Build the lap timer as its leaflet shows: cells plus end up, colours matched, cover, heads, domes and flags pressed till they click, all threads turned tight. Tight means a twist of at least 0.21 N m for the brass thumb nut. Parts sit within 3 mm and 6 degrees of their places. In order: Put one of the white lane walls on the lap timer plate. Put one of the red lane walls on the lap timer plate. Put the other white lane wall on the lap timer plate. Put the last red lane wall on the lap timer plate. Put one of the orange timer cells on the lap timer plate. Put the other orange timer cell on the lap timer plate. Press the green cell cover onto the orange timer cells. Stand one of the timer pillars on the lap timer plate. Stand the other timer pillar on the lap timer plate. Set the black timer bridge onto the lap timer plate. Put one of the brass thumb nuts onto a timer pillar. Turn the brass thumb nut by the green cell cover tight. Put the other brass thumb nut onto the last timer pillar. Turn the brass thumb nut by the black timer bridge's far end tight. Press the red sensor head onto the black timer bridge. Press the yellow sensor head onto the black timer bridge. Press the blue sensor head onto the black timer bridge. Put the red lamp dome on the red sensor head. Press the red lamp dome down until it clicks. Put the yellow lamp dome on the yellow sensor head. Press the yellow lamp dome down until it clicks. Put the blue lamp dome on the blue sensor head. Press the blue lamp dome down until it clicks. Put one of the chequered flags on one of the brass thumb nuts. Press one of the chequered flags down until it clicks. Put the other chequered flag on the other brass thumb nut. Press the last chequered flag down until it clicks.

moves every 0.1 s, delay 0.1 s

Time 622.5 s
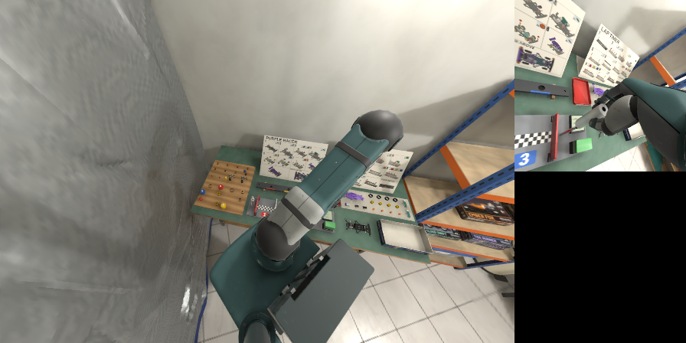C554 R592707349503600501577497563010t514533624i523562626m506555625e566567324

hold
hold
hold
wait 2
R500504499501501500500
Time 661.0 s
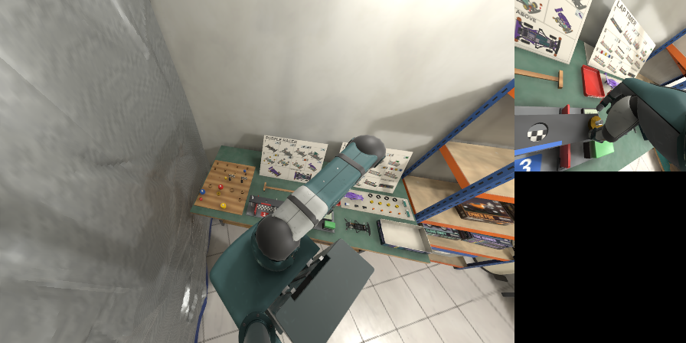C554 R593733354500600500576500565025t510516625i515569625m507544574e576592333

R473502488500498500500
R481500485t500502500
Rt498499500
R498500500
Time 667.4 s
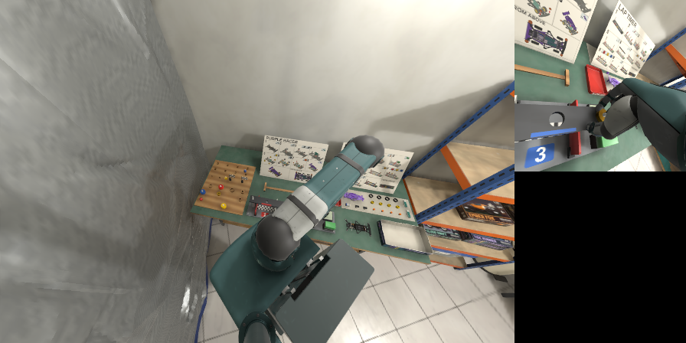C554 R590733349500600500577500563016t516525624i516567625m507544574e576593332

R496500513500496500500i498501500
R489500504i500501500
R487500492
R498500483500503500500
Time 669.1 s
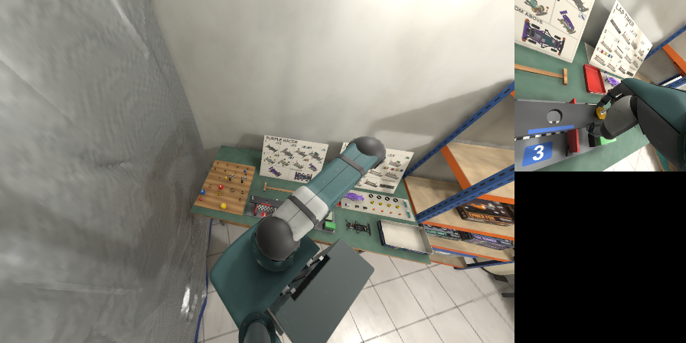C554 R589733346501600501578499562020t516525624i516576626m507544574e576593331

R499501487i499480496
R498501484499503501500i499479495
R498501484i499477495
Ri499475494
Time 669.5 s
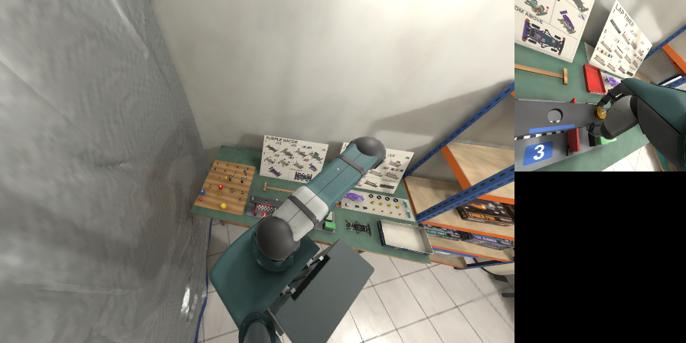C554 R589733345501600501578498562021t516524624i516578626m507544574e576593330

Ri500473493
Ri500471493
Ri501470492
R500501484i501469492
R501501482499504502500i502467491
R502501480i502466490
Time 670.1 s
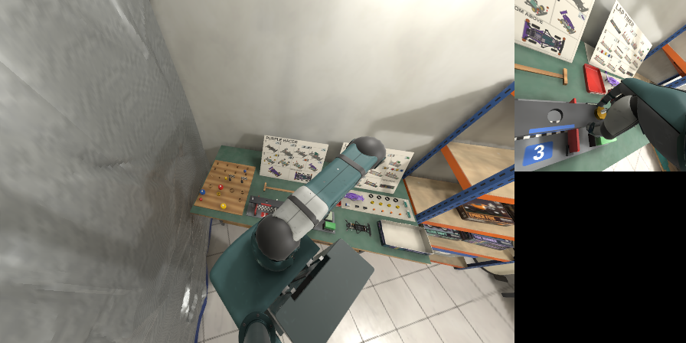C554 R589733346501600501578498562021t516524624i516577626m507544574e576593330

R502501480499504501500i502465490
Ri503464489
Ri504463488
hold
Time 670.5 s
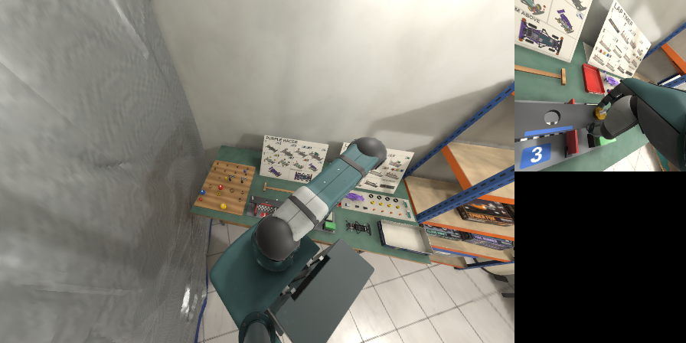C554 R590733345502600501579498561020t516524624i514576626m507544574e577593329

Ri507463488
R499500481499503502500t499495500i505467489
R502499489499502502500t500495500i500467488
R504495500499500501500
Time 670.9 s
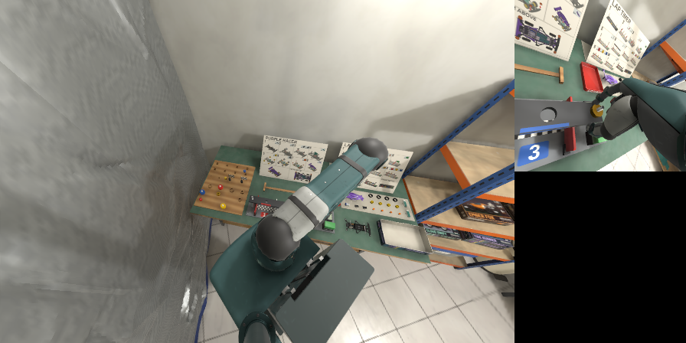C554 R590733345501600501580498561022t515522624i523575627m507544574e577593330

R504484501499500501500
R499474504499498501500i504474490
R484471510499495501500i501487494
R468476517500491500500i496508503
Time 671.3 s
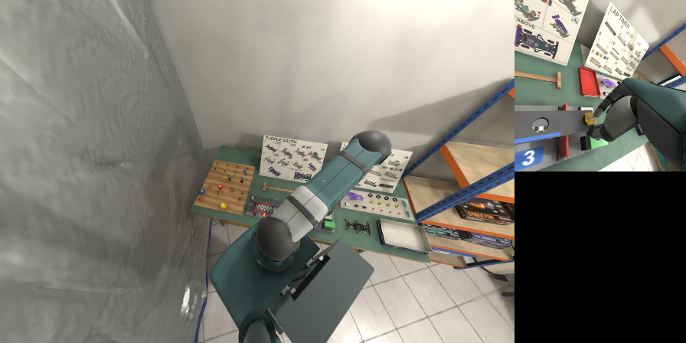C554 R591725349500600500578500563010t515520624i519545616m507544574e575586330

R456490523500487500500i496524509
R447502526500484500500i497525508
R443506528500482500500i499516503
R441507529500481500500i500508501
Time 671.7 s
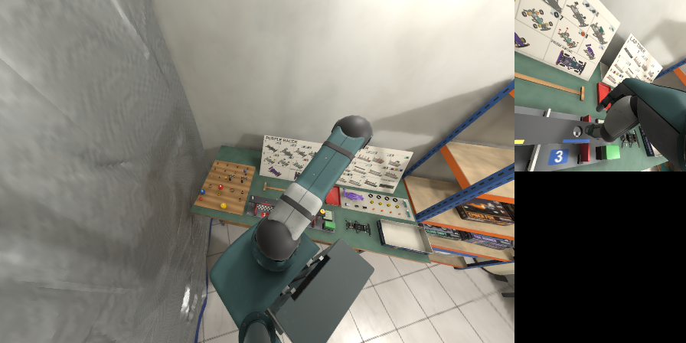C554 R571721358501600500563500578022t515520624i515569625m507544574e563581339

R440507529500481500500
R439507528500481500500
R438507527500480500500
R437507526500480500500
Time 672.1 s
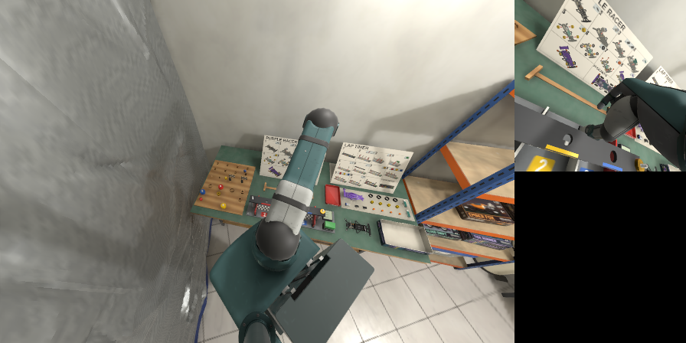C554 R547724370501600500538500593024t515519624i515574625m507544574e546584352

R436507523500481501500
R435506521501481501500
R435506520501481500500
R434507518500481500500
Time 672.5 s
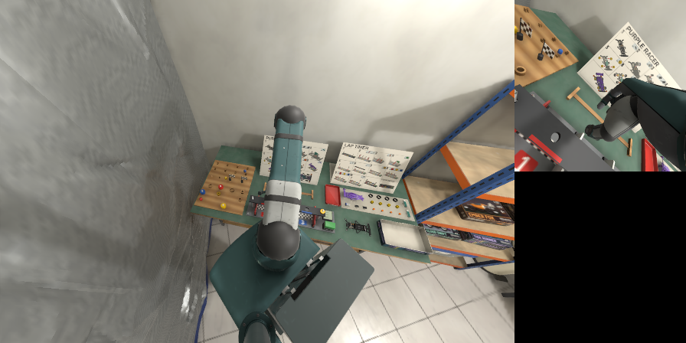C554 R520727379502600500510500600024t515519624i515574625m507544574e524587360

R433507515500482501500
R433507513500483501500
R433507511500483501500
R433506509501483500500
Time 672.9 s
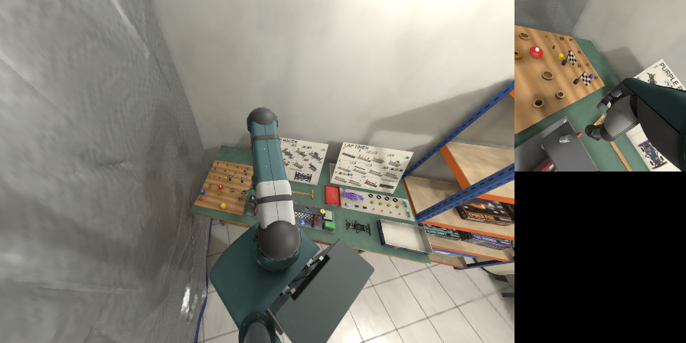C554 R493730386502600500483500599024t515519624i515574625m507544574e503589361

R433506507501484500500
R433507506500485501500
R433507505500486501500
R433507504500486501500
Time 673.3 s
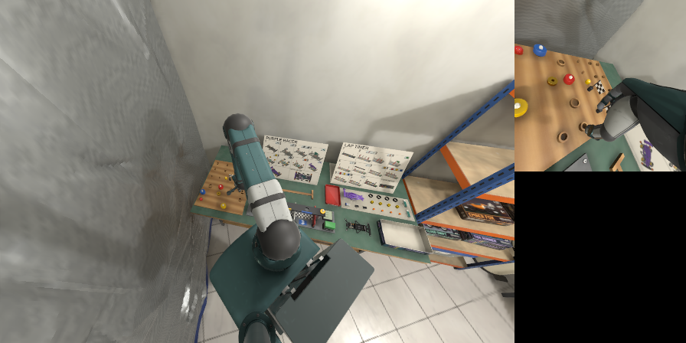C554 R465733389502600501460500592024t515519624i515574625m507544574e484592357

R434508504500487500500
R439514504500489500500
R452527503500492501500
R468534501501495501500
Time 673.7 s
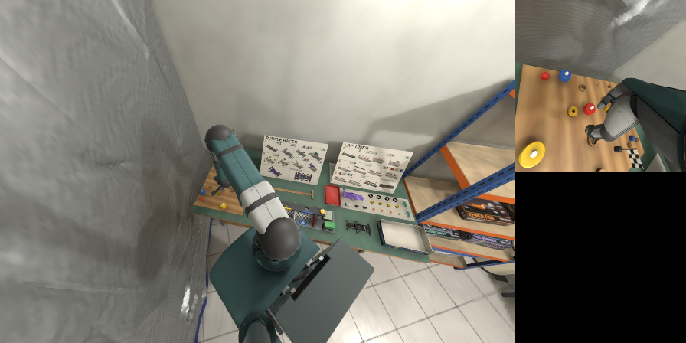C554 R439739391503600501444501583024t515519624i515574625m507544574e469598352

R484530500
R494519500
R499509499
R500503499500500500500
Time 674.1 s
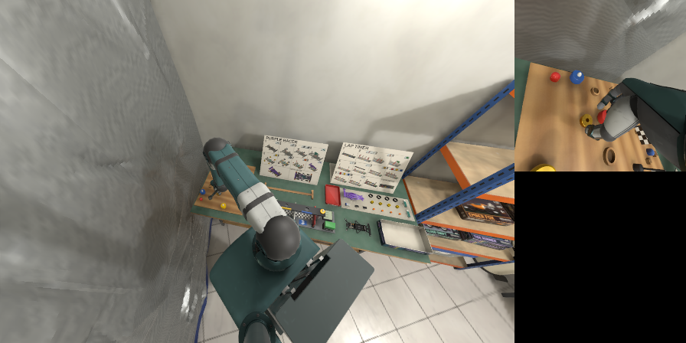C554 R433750391502600501441500581024t515519624i515574625m507544574e464612351

R500500500
hold
hold
R500504501
R501509501
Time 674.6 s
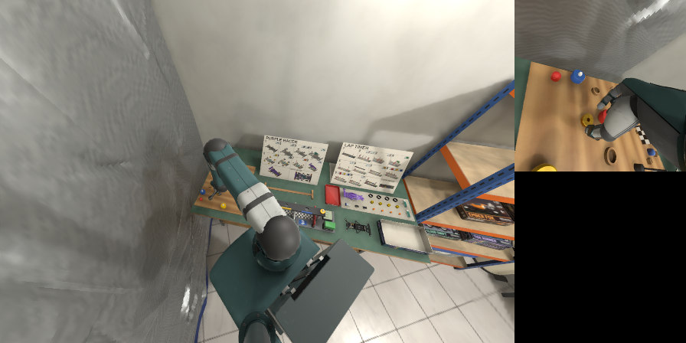C554 R433750391502600501441500581024t515519624i515574625m507544574e464612351

R501514501
R500517501
R500515500
R500510500
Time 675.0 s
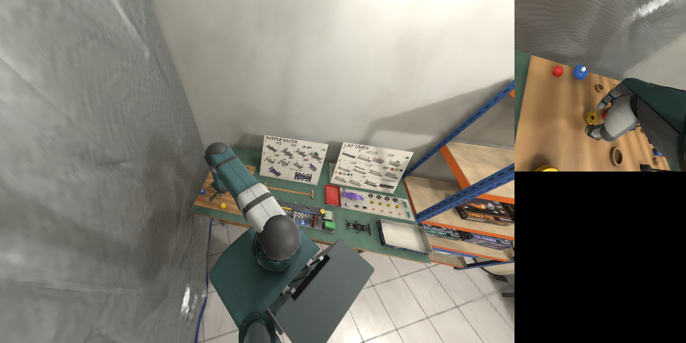C554 R433756392502600501442500581024t515519624i515574625m507544574e464618351

hold
hold
hold
Rt500505500i500495500
hold
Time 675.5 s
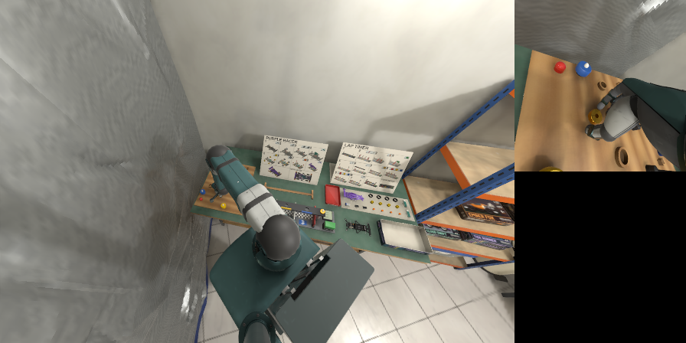C554 R433758392502600501442500581024t515519624i515574625m507544574e464620351

Ri500495500
Rt500503500i500495500
Rt500503500i500495500
Rt500503500i500494500
